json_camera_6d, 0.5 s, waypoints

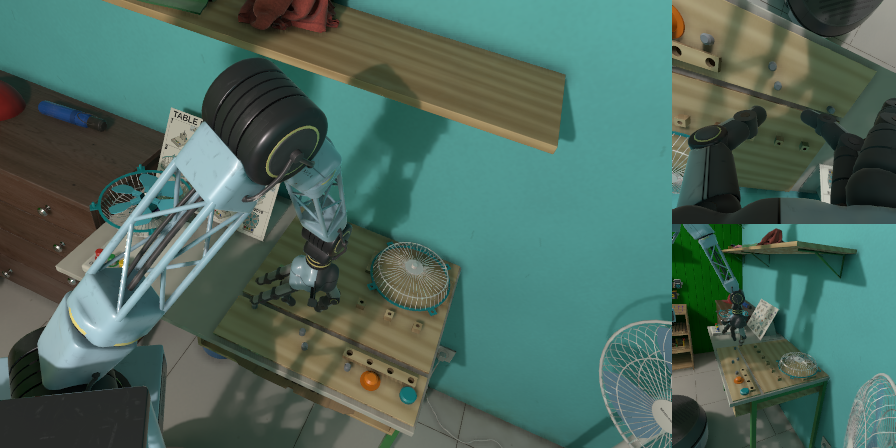R -78 200 1203, -21 66 72, -97 -21 -9, 47, tips 0 -36 176, 30 124 157, 0 34 178, -30 123 159. Camera 1151, 14 -69 -71
{"arm": {"position": [-0.078, 0.200, 1.203], "rotation": [-0.094, 0.716, -0.691, -0.973, -0.213, -0.088], "gripper": 0.047, "thumb": [0.000, -0.036, 0.176], "index": [0.030, 0.124, 0.157], "middle": [0.000, 0.034, 0.178], "ring": [-0.030, 0.123, 0.159]}}

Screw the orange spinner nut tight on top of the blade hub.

{"arm": {"position": [0.075, 0.340, 1.185], "rotation": [-0.215, 0.682, -0.699, -0.960, -0.279, 0.023], "gripper": 0.047, "thumb": [0.000, -0.036, 0.176], "index": [0.030, 0.124, 0.158], "middle": [0.000, 0.034, 0.178], "ring": [-0.030, 0.126, 0.156]}}
